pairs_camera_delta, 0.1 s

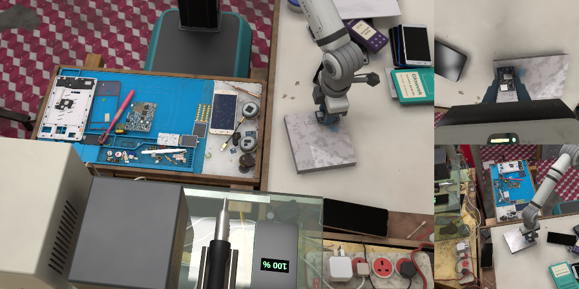R 283 -79 1245, 4 47 88, 14 87 -47, 35. Camera 1115, -3 -47 -88

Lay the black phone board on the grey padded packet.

position x=+0 y=+4 z=+7 rotation rx=-0.1 ry=+0.0 rz=+0.0 grip=-4
